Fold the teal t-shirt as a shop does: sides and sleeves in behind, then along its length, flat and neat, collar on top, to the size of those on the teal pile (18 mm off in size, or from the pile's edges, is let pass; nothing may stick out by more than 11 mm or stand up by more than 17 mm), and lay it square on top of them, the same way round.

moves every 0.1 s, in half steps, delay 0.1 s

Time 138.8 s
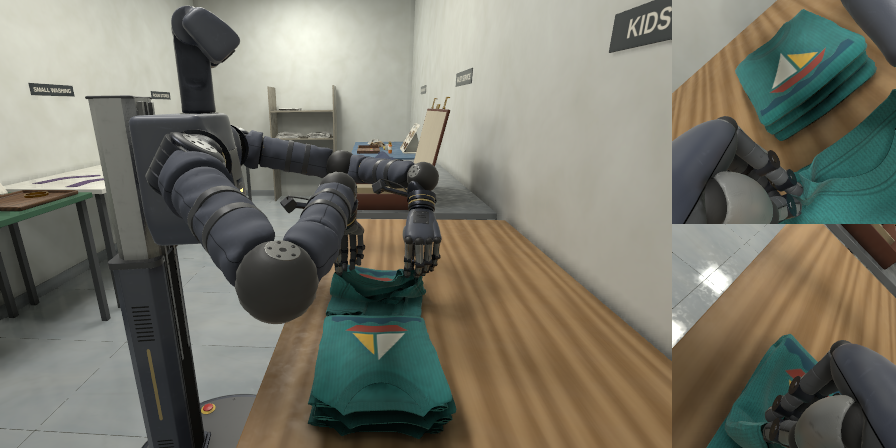C517 R504587451503600497511503599000t516540626i521553626m505549626r487547622l472549609e485549351 L543588445495600495516506599000t514458625i522448626m502449626r487453622l472451609e507543535

R505480532500502500500 L505480532
R505482535e538496531 L504482533497498502500
R504486537497502499500e541498536 L505486535497498502500
R505488539 L505488539497498502500
R506488541 L506488541
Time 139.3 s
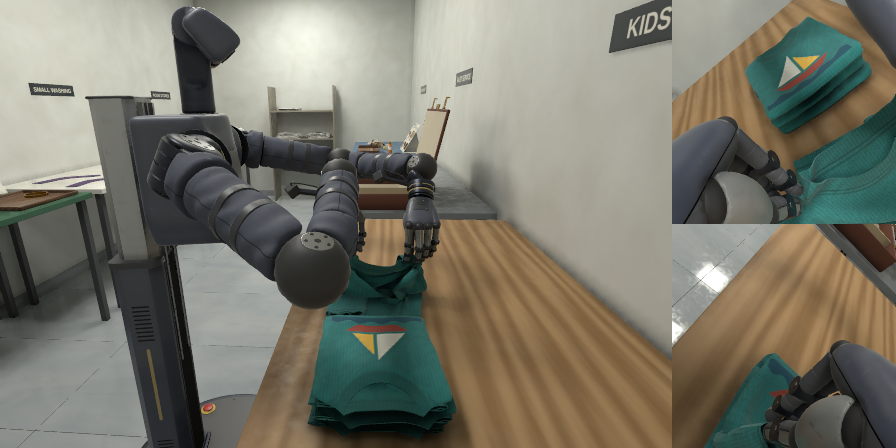C517 R505583460503600496512504599000t516540626i521553626m505549626r487547622l472549609e494549359 L544583454493599492514509599000t514458625i522448626m502449626r487453622l472451609e506543542

R505488544 L505490544497498499500
R504490545500502500500 L505490546496498500500e491498538
R504490549498502501500 L506490548496498500500e489496540
R507490550 L507490550496498500500e488498538
R505492551 L505492551497498502500
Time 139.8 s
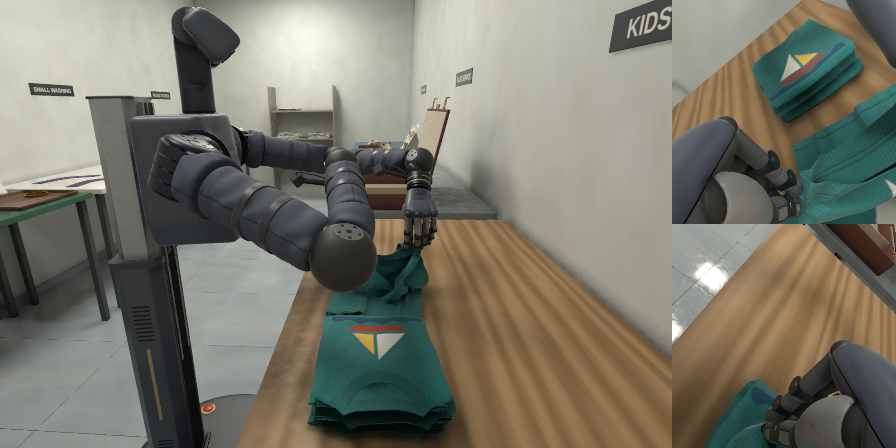C517 R506580472503600495513505599000t516540626i521553626m505549626r487547622l472549609e504550372 L546580466494599488512512598000t514458625i522448626m502449626r487453622l472451609e503542552

R505492551499500498500 L506492552497498502500
R506492552 L506492552496498500500
R504494553498502501500 L507494554
R504496553498502501500 L507498554497498499500
R506498552 L507500554497496502500
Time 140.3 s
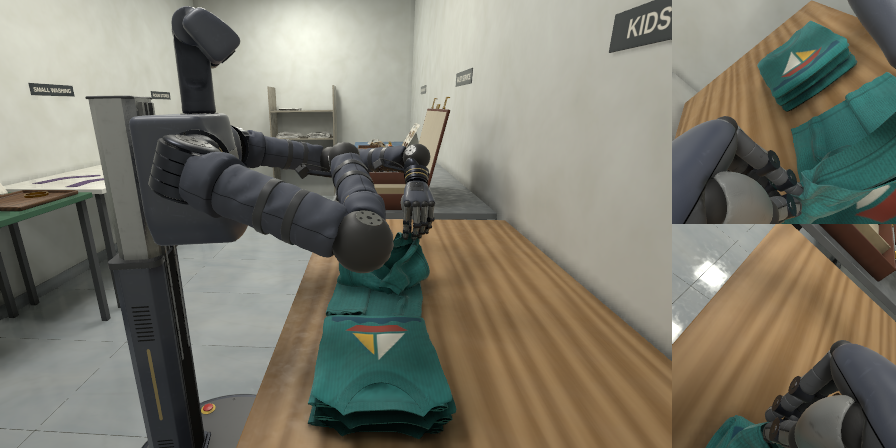C517 R508578488502600493514507599000t516540626i521553626m505549626r487547622l472549609e513550391 L548578482494599484510516598000t514458625i522448626m502449626r487453622l472451609e498543564

R508500551500502500500 L506500552497496502500e480500533
R506504552 L506502552496496500500e482498532
R506506552499502498500 L506506552495496499500
R506510552499502498500 L506512552496496500500
R505512551500504500500 L506514552496498500500
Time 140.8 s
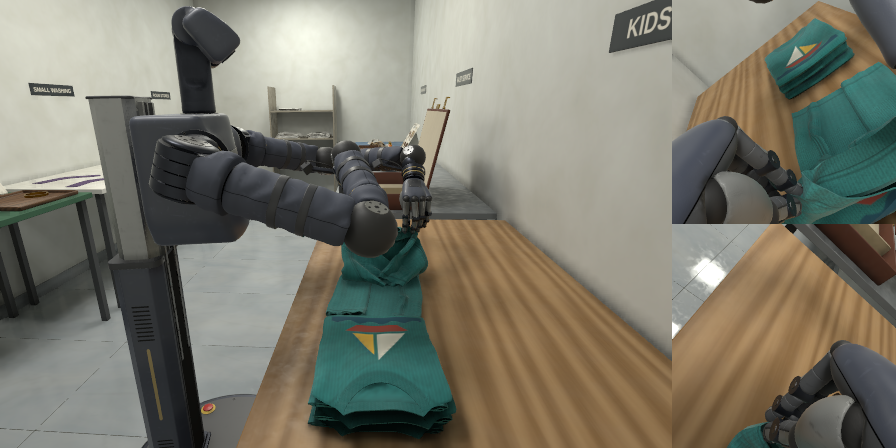C517 R510579502502600492516508598000t516540626i521553626m505549626r487547622l472549609e516550405 L550580496494598480506521598000t514458625i522448626m502449626r487453622l472451609e493545572

R507516550 L505514551494498501500
R507516550500502500500 L505516551494496501500
R507518550 L507520550496496500500
R504518549500502500500 L507520550496496500500
R505520546500504500500 L505520546496498500500
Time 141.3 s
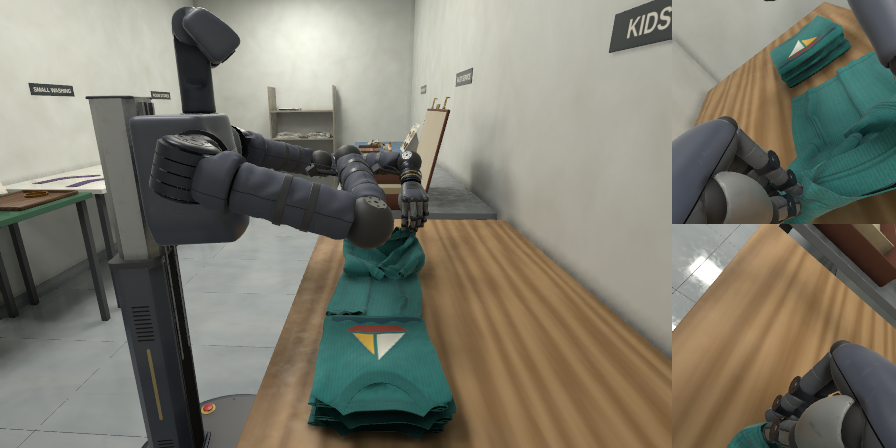C517 R512584515502600491518509598000t516540626i521553626m505549626r487547622l472549609e516552418 L551584509494597475503526597000t514458625i522448626m502449626r487453622l472451609e488548577

R505520544 L506518545496498500500e485504514
R504520542 L505520544496498500500e487502513
R503520540499502498500 L504520542496496500500
R504522537e495500534 L502522538
R503522536502502499500e499490529 L504524537497498499500
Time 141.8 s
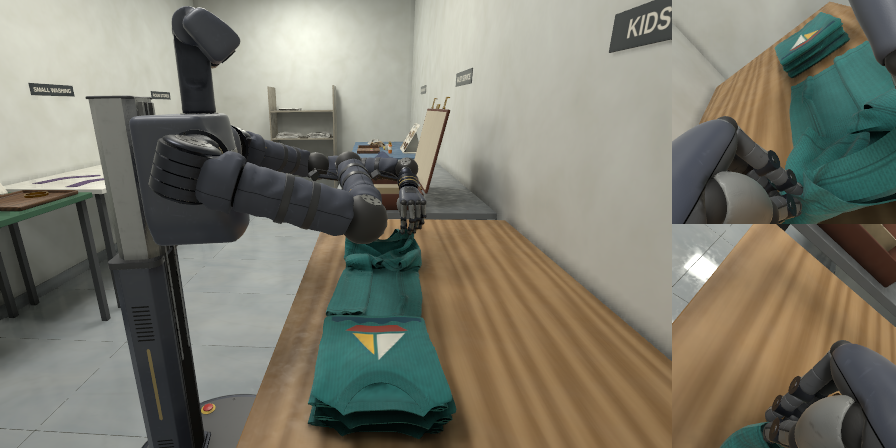C517 R513589526502600490520509598000t516540626i521553626m505549626r487547622l472549609e515553427 L553589520494595471501529596000t514458625i522448626m502449626r487453622l472451609e485550580

R505524535502502499500e500482528 L505526535496498500500
R504524533500504500500e500478528 L505526535496498500500
R504522533e500476528 L504522533497498499500
R503522531e496488528 L504522533497498499500
R504520530502502499500e492500526 L504520533496498500500
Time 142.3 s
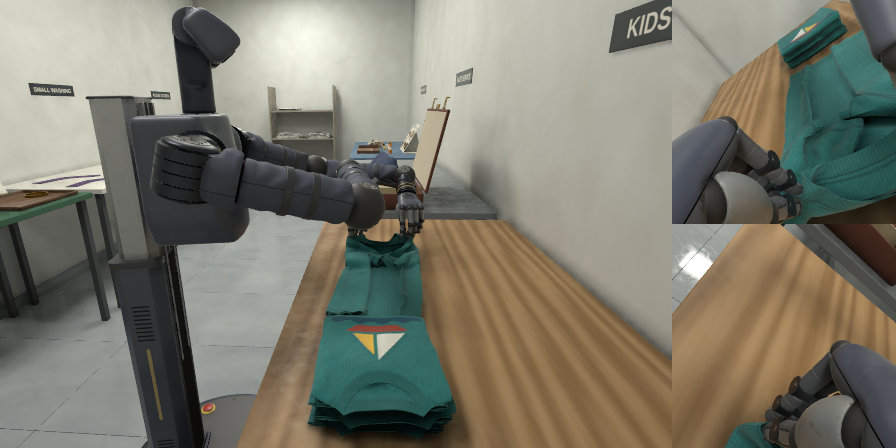C517 R514596536502599490522509597000t516540626i521553626m505549626r487547622l472549609e514548436 L554596530495594467499533594000t514458625i522448626m502449626r487453622l472451609e483553581

R503518528 L503518531
R502516527500502500500 L503518531497498499500
R502516527500504500500 L502516529497496499500
R502514527 L502514529
R502512522502502499500 L503512528498498501500
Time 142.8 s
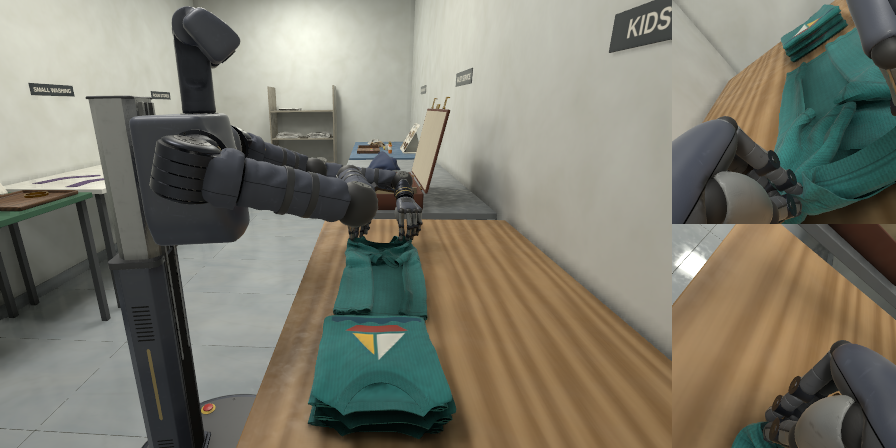C517 R515601543501600490524509597000t516540626i521553626m505549626r487547622l472549609e511550444 L554601538496593464497536593000t514458625i522448626m502449626r487453622l472451609e483554580

R501510521502502499500 L503510524497498499500
R503510520500504500500 L502510522497498499500
R501508518 L501508521
R499506510 L500504512500498500500
R499502503
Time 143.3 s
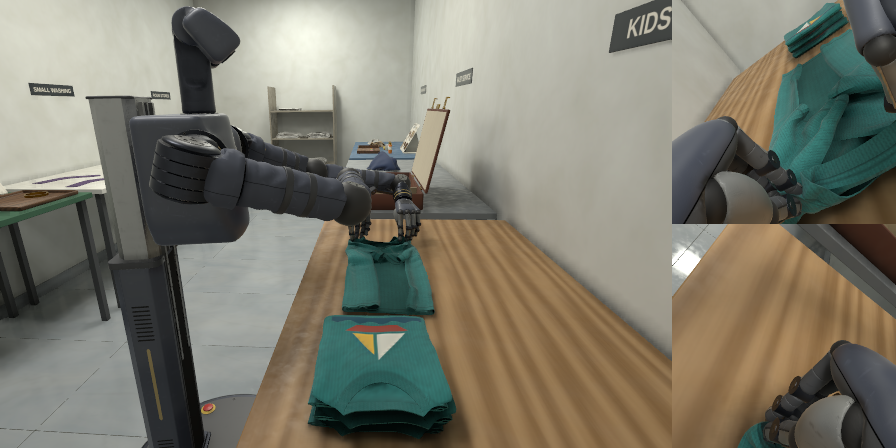C517 R515603548501600490526509596000t516540626i521553626m505549626r487547622l472549609e509550448 L555603543496593462496538593000t514458625i522448626m502449626r487453622l472451609e483555579

L500500500
hold
hold
R501500502503500501500t504540478i498477489m500489493r500501500l500501500 L501500502t506462480i497522490m503512494r500499500
R499502503504500500500t502525488i499488495m499498497r499507500l499505500 L501502502503500501500t504477489i498511495m502504496r500493501l499495500
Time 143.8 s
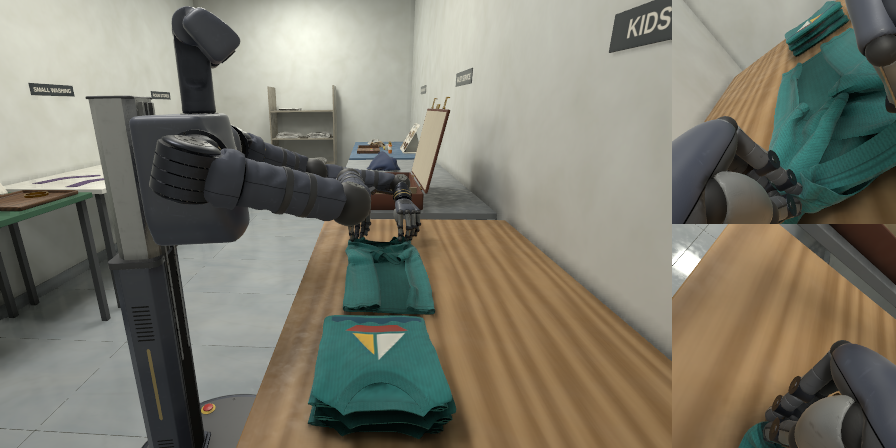C517 R515603548501600491526508596000t516540626i521553626m505549626r487547622l472549609e509550449 L555603544497593463495537593000t514458625i522448626m502449626r487453622l472451609e483555580

R499502503506500499500t500501497i500504498m500511499r500513501l497514501 L501502502505500501500t502501497i499495498m502492499r499482502l498483501
R499502503508500498500t499485500i500511499m500519502r499521502l499516500 L499502503505500501500t501515500i500486500m502482502r500483500l500483500
R500502504508500498500t500482500i500515499m501517501r501515500l501515500 L500500504504500500500t501518500i500483500m502486499r501491499l501488500
R499502505506500499500i500511500m501511501r501507498l502507499 L501502506504500500500t500516501i500488500m502491499r501494499l501493499
R499500505506500499500t500494500i500504500m501504500r501502498l501504500 L501502506504500500500t500506500i500497499m501498499l501496499
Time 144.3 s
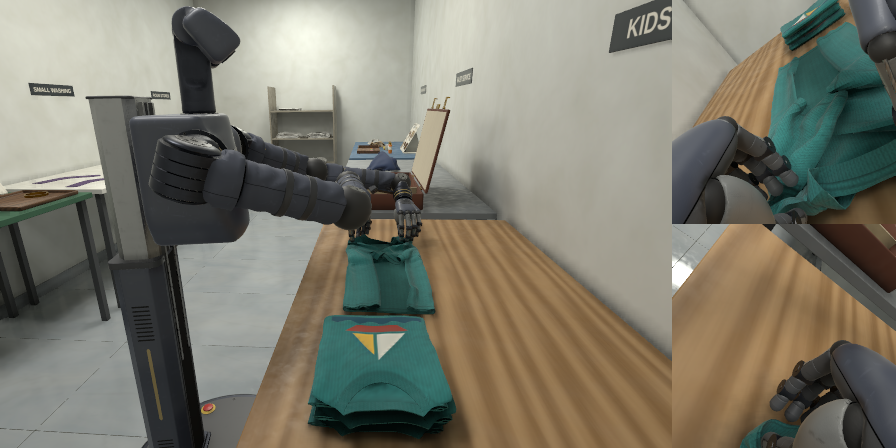C517 R516604549503600497526502596026t515527624i521568626m504566625r488567622l472568609e509553447 L555604545496594467495533594027t515474624i521431626m504433625r488435622l472433610e483554580

R499500505506500499500t500499500i500499500m500501500 L501502506504500500500t500501500
R500500507506500499500t500501500 L501500506504500500500t500499500
R500500507506500499500 L501500506505500501500
R501500509508502498500 L501500509507500500500t500499500
R501500509508502498500 L501500509507498500500
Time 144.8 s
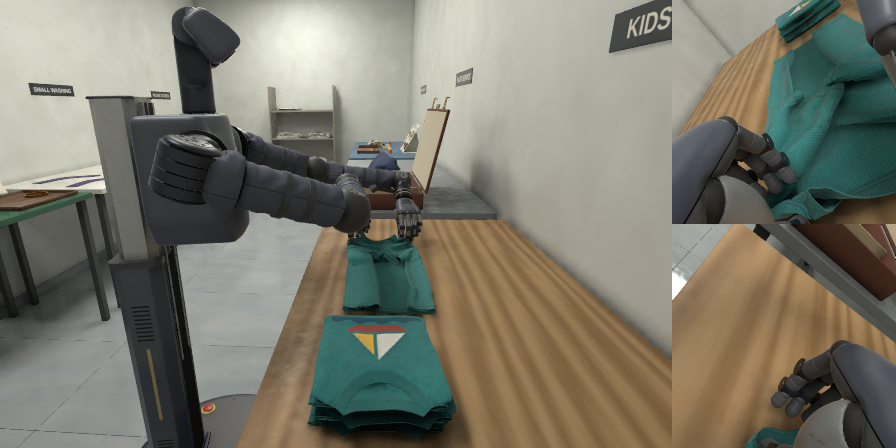C517 R515604552504600504527495596026t515526624i521567626m504567625r488568621l472569610e509554446 L556604547496596471495528596027t515474624i521432625m504432625r488432622l473430609e484553580

R499500510510504497500 L502500511509498499500
R499500514510504497500 L503500512510498501500
R499500514508502498500 L502500515508498502500
R500500516508502498500 L501500518508498502500
R500500516510504497500 L501500518509500499500
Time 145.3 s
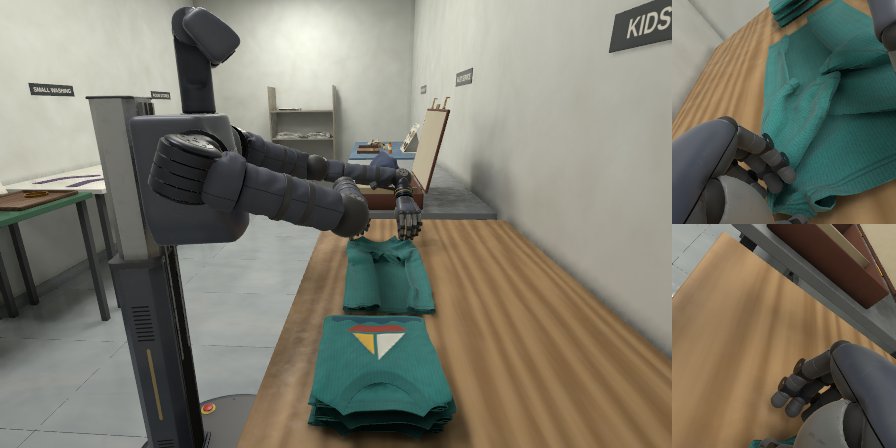C517 R516604556507599511529487595026t515526624i521567626m504567625r488568621l472569610e507557447 L556604551496598479493521598027t515474624i521432625m504432625r488432622l473430609e484551580

R499500514510504497500 L502500515509500499500
R498500513510502497500 L503500512509498499500
R499500510510502497500 L502500511508498502500
R500500507511504498500e498508497 L501500509508498502500
R499500505508504498500 L501498506507498500500
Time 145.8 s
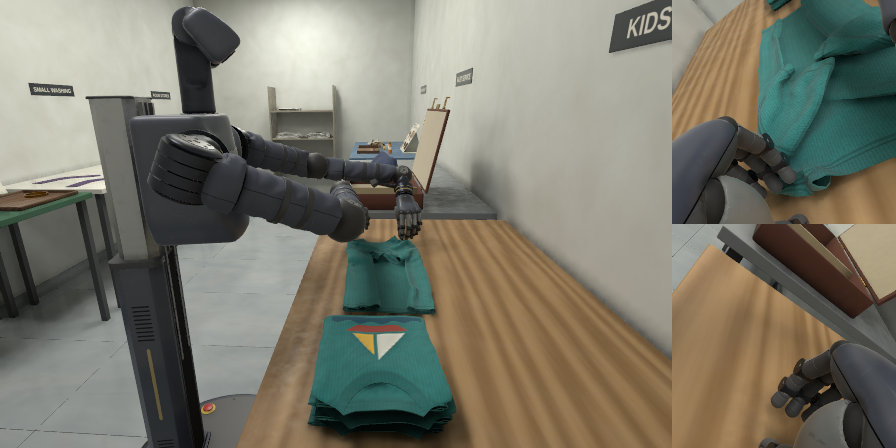C517 R516604559510598519531479593026t515526624i521567626m504567625r488568621l472569610e506559447 L557605555495599486492514599027t515474624i521432625m504432625r488432622l473430609e484550581

R498496501506506499500 L500494504506494499500
R498488501504508500500 L499488503503490501500
R500480500503510498500 L499480503500488500500e486486520
R499474498502510499500 L499472503500488500500
R498468497502510499500 L499464503500488500500
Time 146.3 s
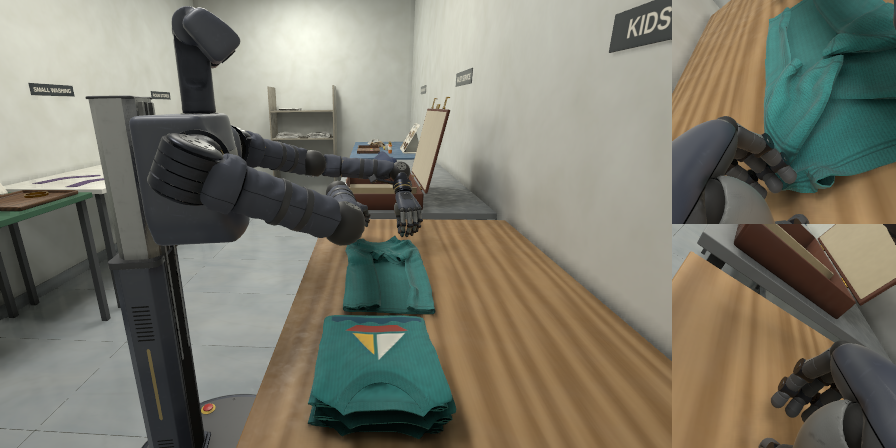C517 R516601560513597523537474589026t515526624i521567626m504567625r488568621l472569610e506561446 L557602556496599489485510598027t515474624i521432625m504432625r488432622l473430609e482548584

R498462497502508499500 L500460500500488500500
R497458495502508499500 L500456500500490500500
R499460494502508499500e512474500 L498456501500490500500
R498474497502506499500e512474500 L500472500
Re505488501
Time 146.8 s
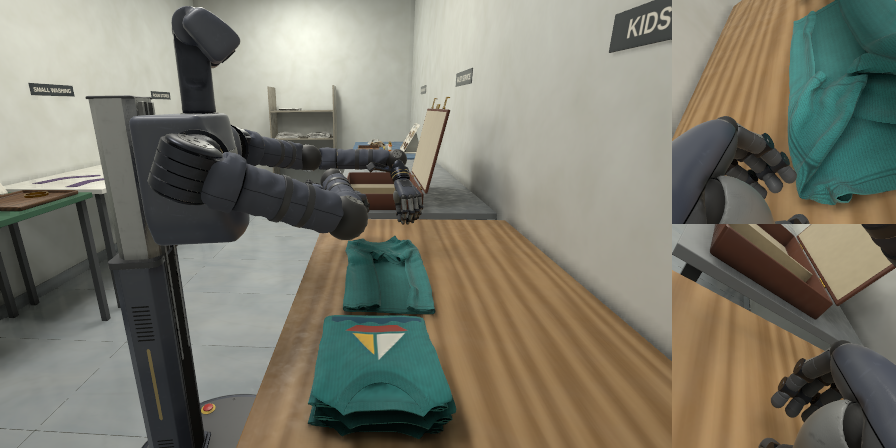C517 R515591559516596523543472586026t515526624i521567626m504567625r488568621l472569610e507558446 L557591556498599489475510596027t515474624i521432625m504432625r488432622l473430609e478544589

hold
hold
R500498500 L499498498
R500490500e498492501 L499490498e498490501
R500476500e500478500 L500476500e498476501
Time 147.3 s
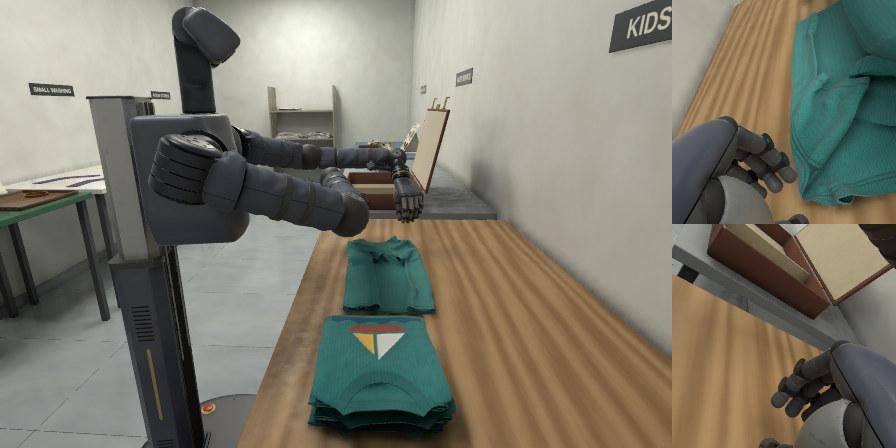C517 R515590559516596523544472585026t515526624i521567626m504567625r488568621l472569610e508556446 L557590556497599489475510596027t515474624i521432625m504432625r488432622l473430609e478543589

R499462498e500464500 L500462500e498464501
R499450498e501454502 L500450500e498456501
R500448500e501452502 L499446498e498454501
R500454500e501456502 L499454498e498456501
R500460500e500460500 L500462500e498460501
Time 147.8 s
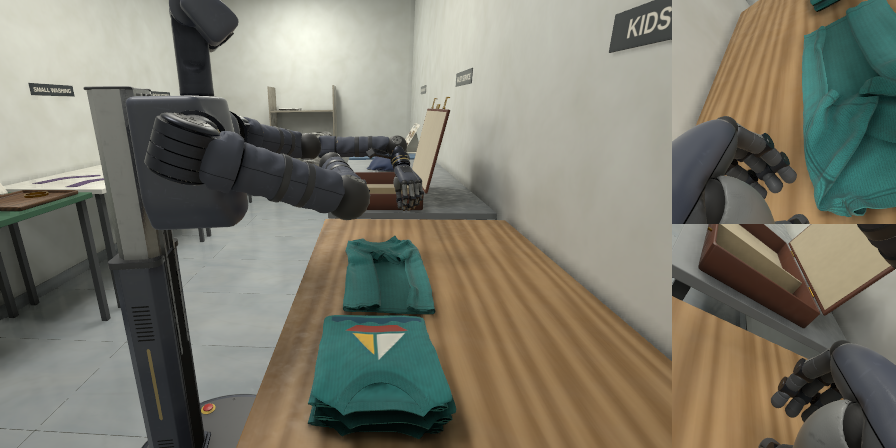C517 R515579559516596523544472585026t515526624i521567626m504567625r488568621l472569610e508547446 L557579556498599489475510596027t515474624i521432625m504432625r488432622l473430609e478534589

R500464500e500462500 L500464500e498462501
R500462500e500462500 L500462500e498464501
R499462498e500464500 L500462500e498464501
R499466498e498466501 L500466500e498466501
R500472500e497468499 L499472498e497468499
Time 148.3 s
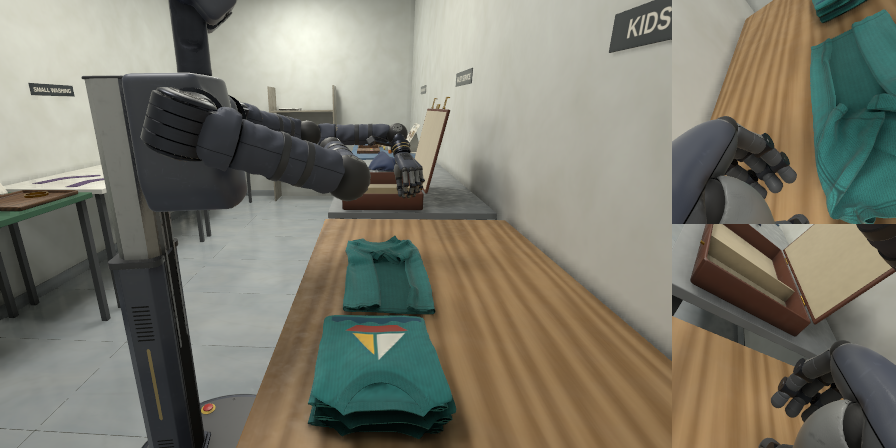C517 R515568559516596523544472585026t515526624i521567626m504567625r488568621l472569610e508534446 L557568556498599489475510596027t515474624i521432625m504432625r488432622l473430609e478522589

R500482500e496474500 L499482498e499474498
hold
hold
hold
R502498499
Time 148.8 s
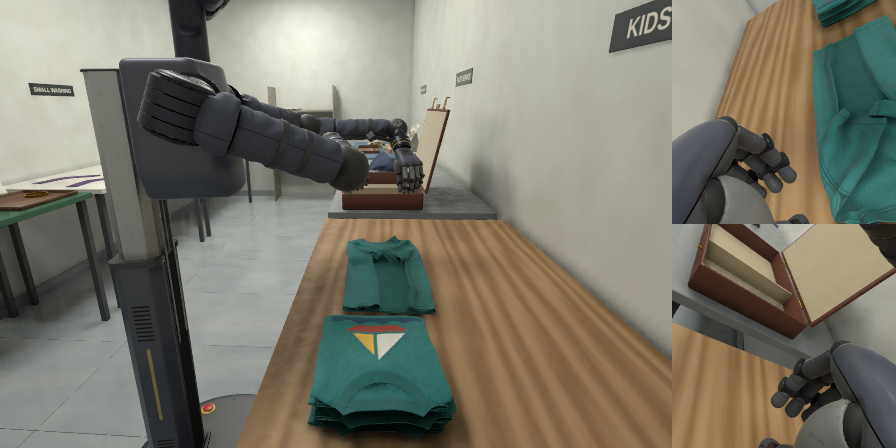C517 R515566559516596523544472585026t515526624i521567626m504567625r488568621l472569610e508531446 L557566556497599489475510596027t515474624i521432625m504432625r488432622l473430609e478518589

L500498500
R499500491500502500500t500495500i500505500m500505500r500505500l500506500 L498500501499496498500t500505500i500495501m500495500r500494500l500495500
R498502478500506500500 L494502501499492498500
R500504465498510501500 L488504503499488498500i500496500r500496500
R500504458499512503500 L484504505499484498500
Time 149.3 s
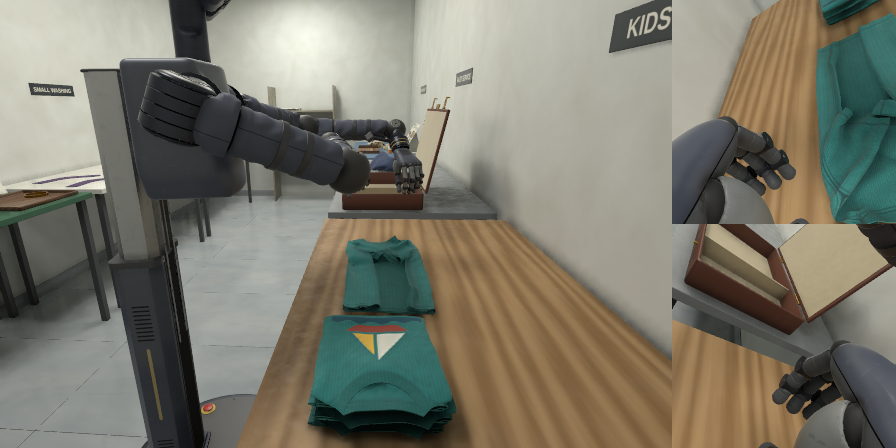C517 R515566555516596522547473584035t515522624i521572626m504572625r488573621l472575610e508533443 L556566557499599488470511595036t515478624i521428626m504428625r488427622l472426609e475519591

R500504451501514502500 L483504503498482497500
R500506446500514500500 L482506501498482497500
R501508443498514501500 L480506503498480497500
R501508441499516503500e506512456 L479508504498480497500
R501510436499518503500e505512455 L478510502498478497500
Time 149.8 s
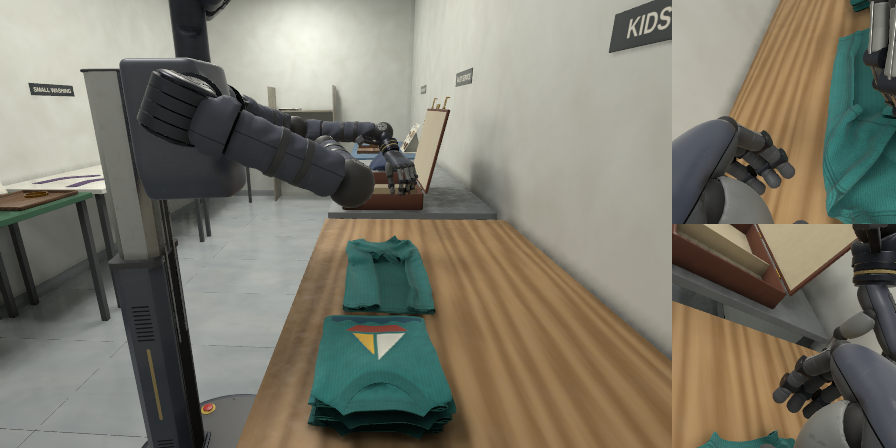C517 R515568542518596520557473577036t515522624i521572626m504572625r488573621l472575610e509537435 L552568557503599487456513589036t515479624i521427625m504427625r488427622l472425609e466520597

R502510431499518503500e503514451 L477512500498476497500
R503510428499520503500e500516451 L476510498497474495500
R505510427498520501500e498516450 L477510497497474495500
R504512425498520501500e495516449 L477512497497474495500
R504514425499522503500e494514448 L476512496497474495500
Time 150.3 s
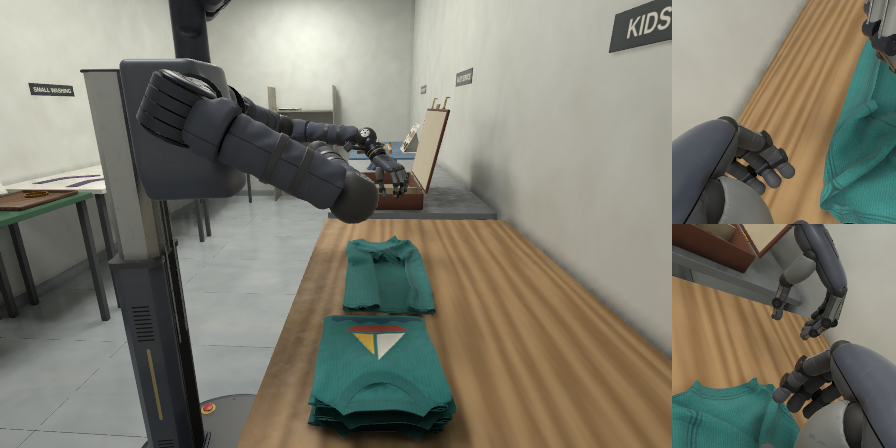C517 R516571523519597517571474566036t515522624i521572626m504572625r488573621l472575610e510541421 L546571557511598486437517576036t515479624i521427625m504427625r488427622l472425609e453518603

R505512424499522503500 L475512494498472497500
R506512421498522501500 L475512494498472497500
R506512421498524501500 L477512493498474497500
R507514423500524500500e487510447 L478512490498476497500
R508514425500524500500e487506447 L477512488499476498500
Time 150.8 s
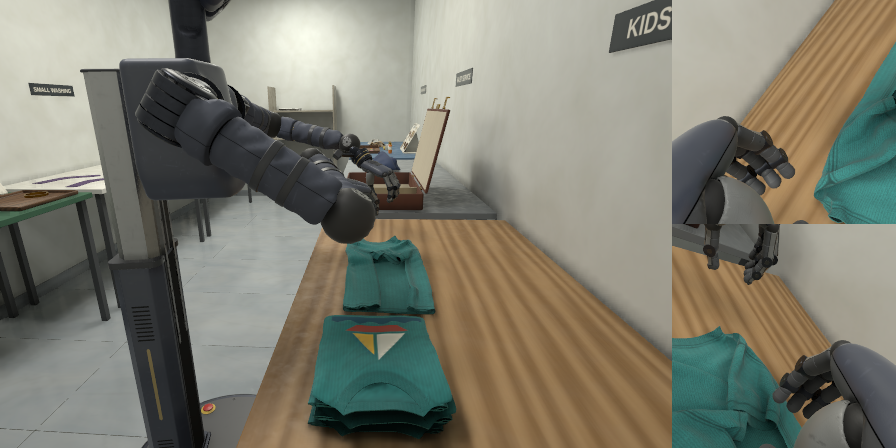C517 R518574502521597513583476549036t515522624i521572626m504572625r488573621l472575610e507545406 L540574556517598488421521558036t515479624i521427625m504427625r488427622l472425609e443515606

R507514423500524500500e483508449 L477514486499476498500
R508512425499524498500e482508450 L477514486499476498500
R509512427499522498500e480506451 L478512483499476498500
R509514429500522500500e480504451 L478512483499478498500
R508514432500522500500e479502454 L480512482499478498500
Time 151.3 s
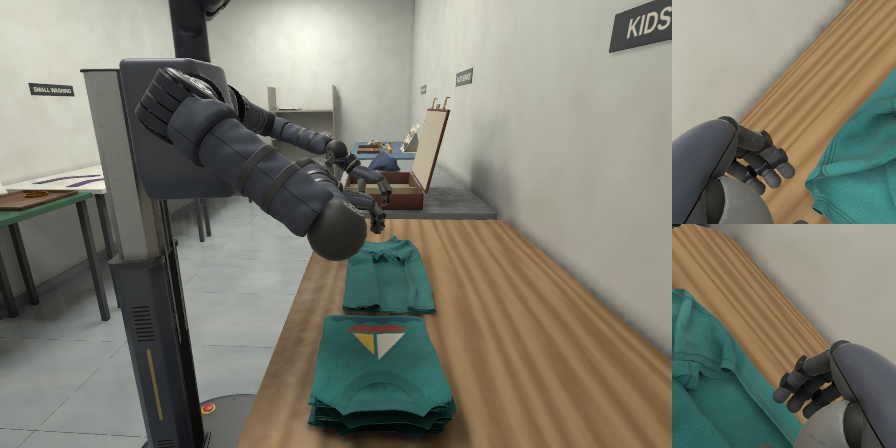C517 R520578480524597508593475528036t515522624i521572626m504572625r488573621l472575610e501547389 L533578551522597491410523538036t515479624i521427625m504427625r488427622l472425609e437515608

R508512437499520498500 L480512482499478498500
R509510438497520499500 L481512481499480498500
R509510441500520500500 L481512481500480500500
R509510445500518500500 L483510480500482500500
R509510450500516500500e485492467 L486508481499484498500
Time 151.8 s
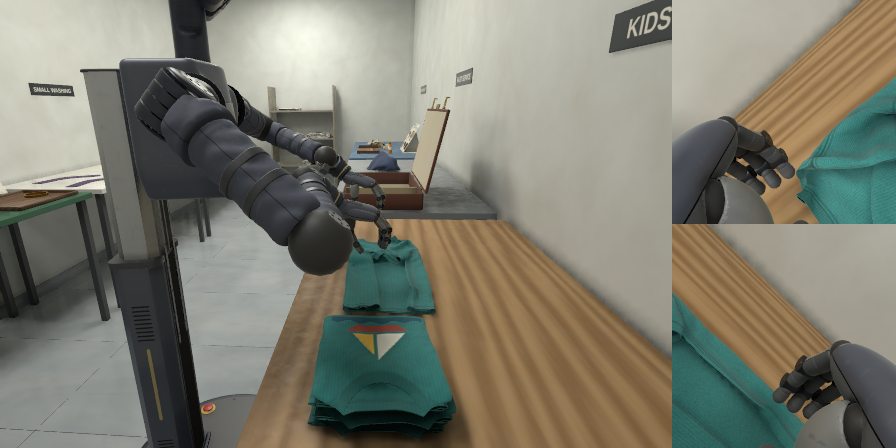C517 R523581463526597503596474511036t515522624i521572626m504572625r488573621l472575610e495548378 L528581547524597495405524520036t515479624i521427625m504427625r488427622l472425609e436519607

R507510454500514500500e487490471 L487508482499484498500
R507508458500514500500 L487508487499486498500
R506508464500512500500 L489506486499488498500
R506504475500508500500 L492506491500492500500
R503502489 L497502495
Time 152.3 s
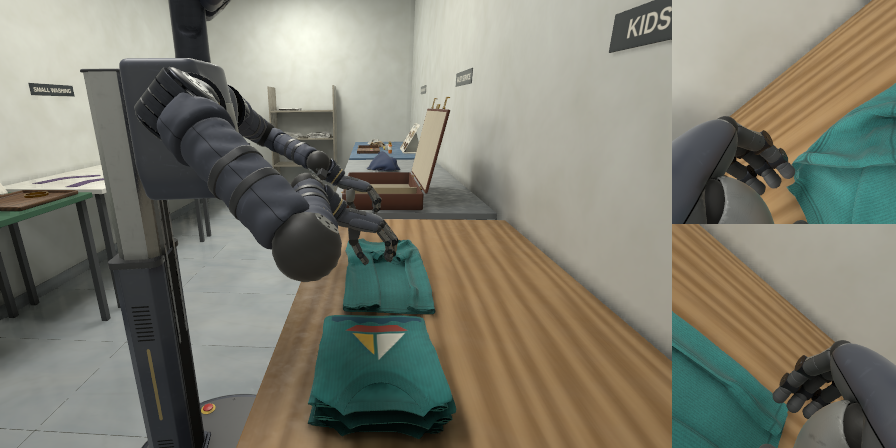C517 R525583453526597501597474500036t515522624i521572626m504572625r488573621l472575610e491546371 L525583543526597497404526509036t515479624i521427625m504427625r488427622l472425609e437523606

hold
L500500500
hold
R496502498 L497502499
R491508496499502503500 L494508501501500502500
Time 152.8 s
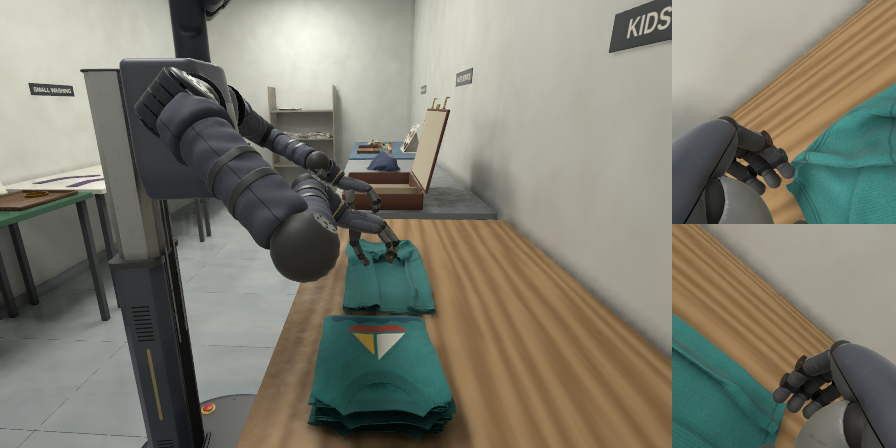C517 R524583452526597500597474500036t515522624i521572626m504572625r488573621l472575610e491546371 L525583543526597497404526509036t515479624i521427625m504427625r488427622l472425609e437524605

R485512495500504504500 L489512502500500504500e503494501
R482514494500504504500 L488516503501500506500
R480518494500502507500 L488518503501500506500
R477520493500502507500 L485522502501500509500
R473522491501504509500 L482522501501500509500
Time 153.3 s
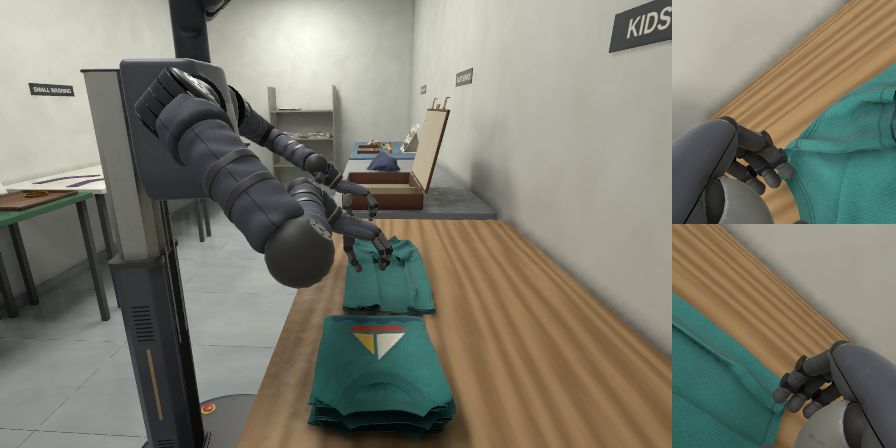C517 R519588451520598500598480497036t515522624i521572626m504572625r488573621l472575610e489548371 L522588543520598498402520509036t515479624i521427625m504427625r488427622l472425609e437523606

R473522491501504509500 L482522501501500509500
R473522491501504509500e491504496 L483522503501500509500
R474522492500504507500 L485520502501500509500
R476522491500504507500 L485520502501500506500
R479520492500504507500 L485520502501500506500
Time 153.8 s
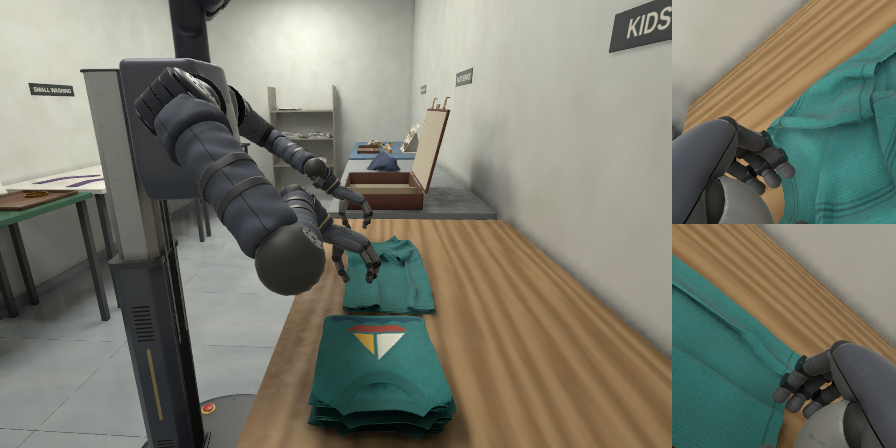C517 R513593449514599500599486494036t515522624i521572626m504572625r488573621l472575610e486550370 L518593544513599499401513509036t515479624i521427625m504427625r488427622l472425609e437523606

R480516494500504507500 L487518501500500507500
R482514494500504507500 L489514502
R488510496 L494510501500500504500
L497504502
L500500500500500500500
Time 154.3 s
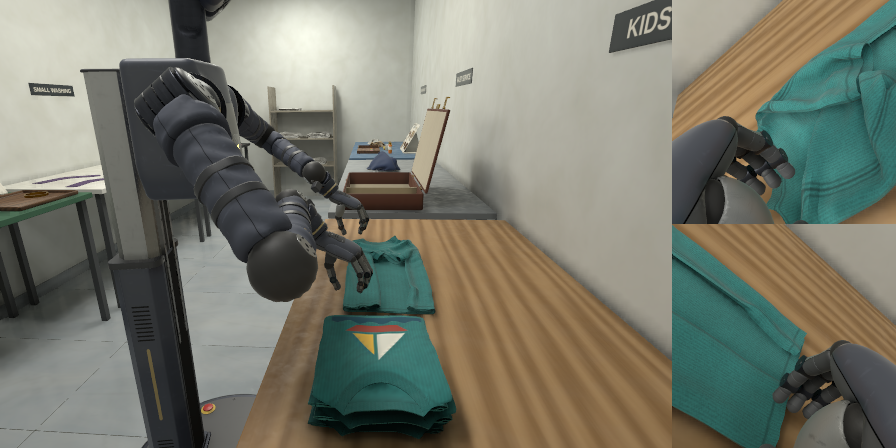C517 R508597447509600499599491491036t515522624i521572626m504572625r488573621l472575610e484552369 L514597544508600499401508509036t515479624i521427625m504427625r488427622l472425609e436524605

hold
hold
R500508500 L499506498
R500516500 L498514497
R500522500 L497522495
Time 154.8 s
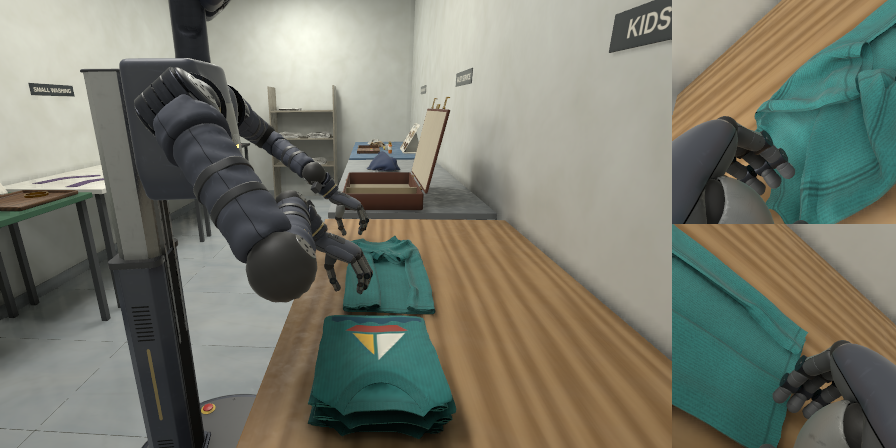C517 R508598447509600499599491491036t515522624i521572626m504572625r488573621l472575610e483552369 L514598544509600499401509509036t515479624i521427625m504427625r488427622l472425609e436524605

R500522500 L497524495
R500524500 L498524497
R500522500 L499522498
R500520500e500500500 L498520497
R500518500 L499518498
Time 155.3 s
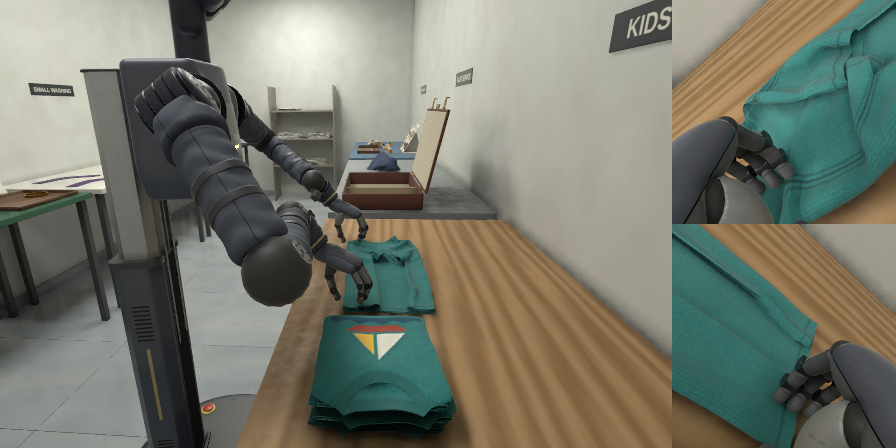C517 R508605447509600499599491491036t515522624i521572626m504572625r488573621l472575610e482553369 L514604543509600499401509509036t515479624i521427625m504427625r488427622l472425609e437529604

R502514499 L500516500
R500512500 L500514500
R500510500 L500510500
R500508500 L500506500
hold
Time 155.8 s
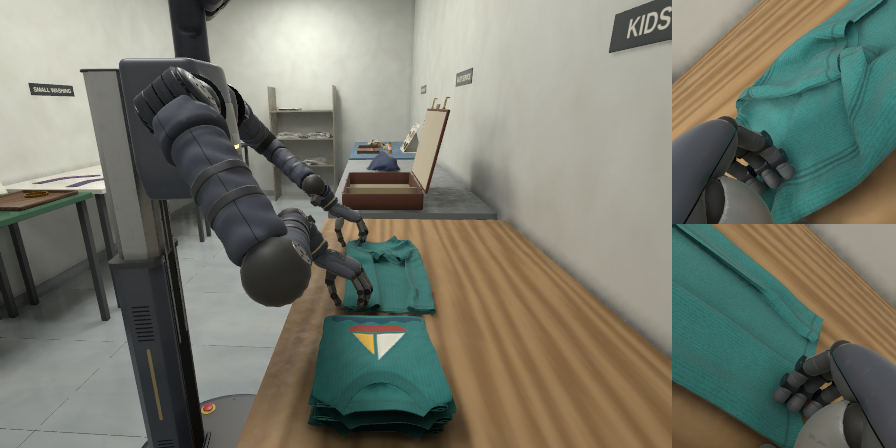C517 R508607447509600499599491491035t515522624i521572626m504572625r488573621l472575610e481554369 L514607543509600499401509509036t515478624i521427625m504427625r488427622l472425609e437530603

L500506500
Rt501499500m500501500
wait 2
Rt501503501i500494500m500496501r500495500l500496500 Lt500495500i500504500m500505500r500506500l500506500
hold
Rt500504500i500494500m500495500l500496500 Li500504500m500505500r500506500l500505500
Rt500505500i500494500m500494500r500496500l501495500 Lt500495500i500504500m500505500r500506500l500505500
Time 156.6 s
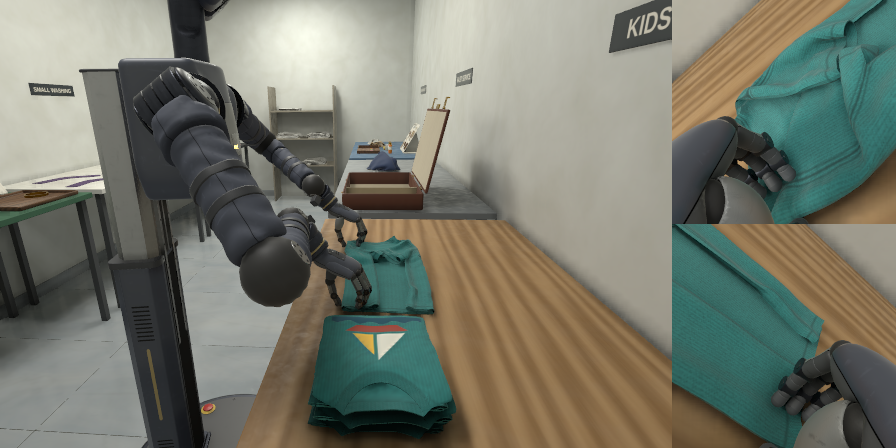C517 R508607447509600500599491491030t514523625i521567626m504569626r488569621l472571610e481554369 L514607543509600499401509509029t515476624i521431625m504432626r488433622l472431609e437530603

Rt501506500i500494500m500494500r500496500l501495500 Li500504500m500505500r500506500l500505500
Ri500494500m500494500r500496500l500494500 Lt500496500i500505500m500506500r500506500l500505500
Rt501506500i500493500m500494500r500496500l500494500 Lt500495500i500505500m500506500r500506500l500505500
Rt500506500i500493500m500494500r500496500l500494499 Lt500495500i500505500m500506500r500506500l500504500
Rt500506500i500493500m500494500r500496500l500494499 Lt500495500i500505500m500506500r500506500l500504500
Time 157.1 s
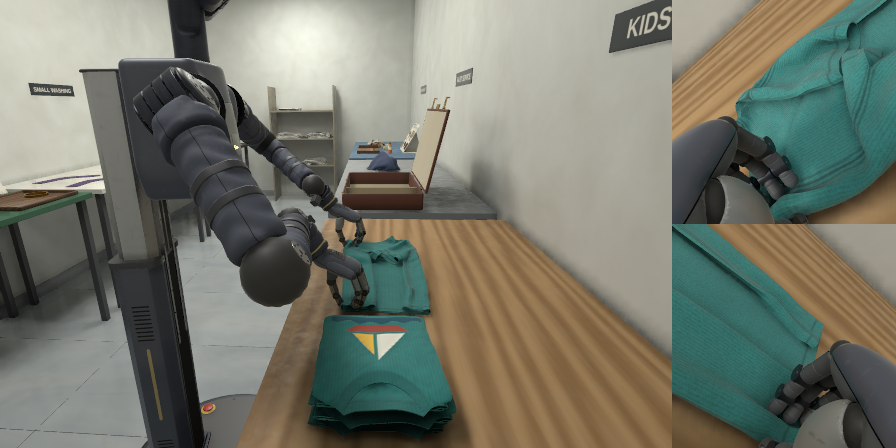C517 R509607447509600500599491491017t515528625i521559626m504560626r488563621l472563610e481554369 L514607543509600499401509509018t515472624i521437625m504439626r488441622l472438609e437530603

Rt500507499i500492499m500494499r500496500l500494500 Lt500495500i500505500m500506499r500506500l500504500
Rt500507500i500492499m500494500r500496500 Lt500494500i500505500m500506499r500506499l500504500
Rt500506499i500493498m500495500r500496500l500495500 Lt500494500i500505500m500506500r500506499l500505500
Rt500506499m500495500r500495500l500494500 Lt500494500i500506500m500505500r500505500l500505500
Rt500508499i499496499m500495500r500495500l500494500 Lt500493500i500506500m500506500l500505500
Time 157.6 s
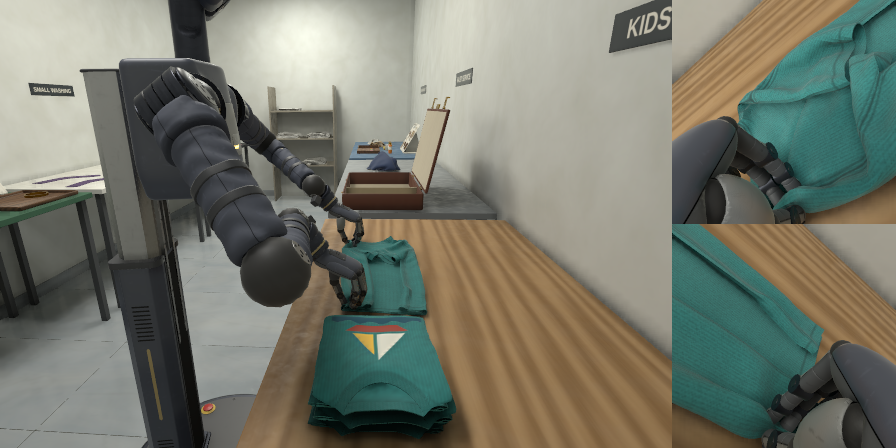C517 R509607447509600499599491491002t515534625i522551626m504552625r488557621l472555609e482554369 L514607543509600499401509509005t515465625i521443626m504447626r488451621l472445609e437530603

Rt500508498m500499500r500491500l501495500 Lt500492499i500507499m500506499l501505500
Rt502523491i498488495m500495497 Lt500492499i499508498
Rt504536483i498479491m501490495 Lt501487497m500504498
Rt505540479i497477488m501489494 Lt503473489i498514494m501508495l500501500
Lt505460480i498521490m501513493
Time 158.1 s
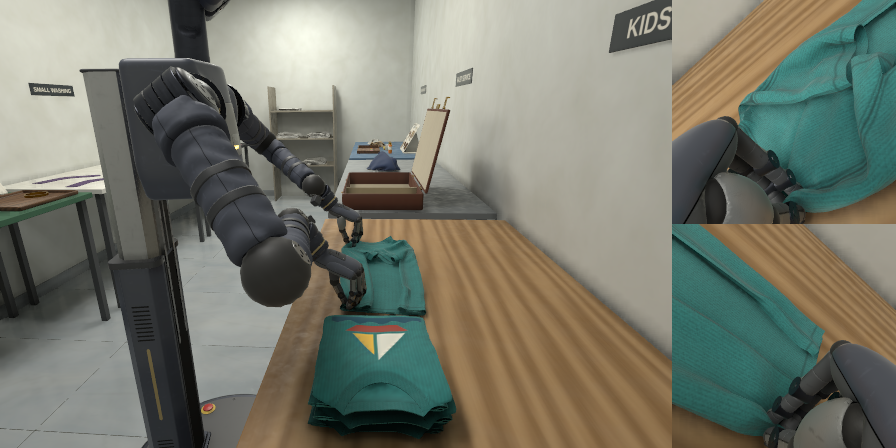C517 R509607447509600499599491491000t515536625i520550626m505551625r488547622l473549609e482554369 L514607543509600499401509509001t514464626i521447626m504449627r488453622l473451609e437530603

Lt506457477i498524489m501514492
hold
hold
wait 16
R502502499 L501500502
R503494498500500500500 L505494504500500500500
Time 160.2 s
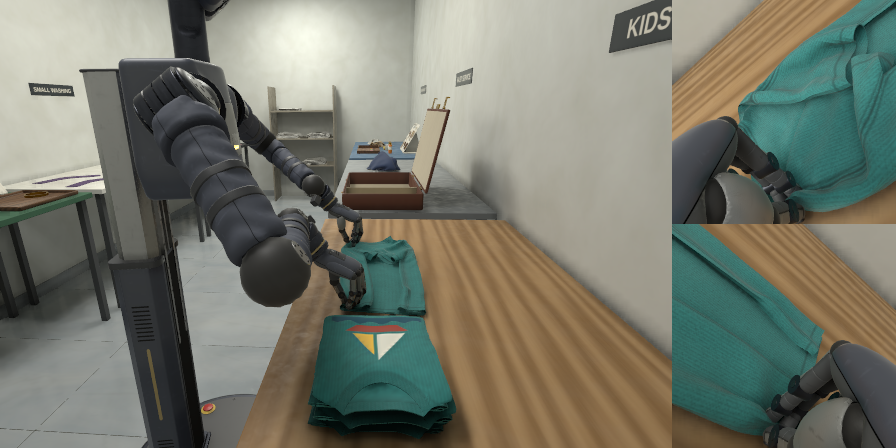C517 R509607447509600499599491491000t515537625i522551626m505551625r488547622l473549609e481554369 L514607543509600499401509509000t515463626i521448626m507449627r488453622l472451609e437530603

R508486498499500498500 L509486504501500497500
R510480497500500496500 L513478502
R510476497 L514474503500500496500
R511472495500500496500 L514472503
R512472497500500496500 L514472503500500496500
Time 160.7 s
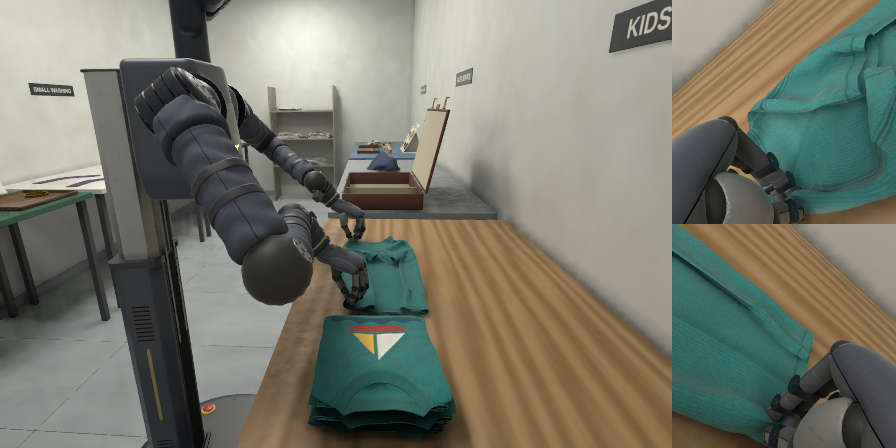C517 R511603447511599499599489491000t515537625i522551626m505551625r488547622l473549609e482553368 L516603544511599499401511509000t515463626i521448626m507449627r488453622l472451609e437528604

R512472497500500496500i496476489e512486497 L515472502500500496500
R511472495500500496500 L516472504500500496500
R511472495 L514472503500500496500
R511476495501500497500 L513474502
R510478497500500496500 L511476503501500497500
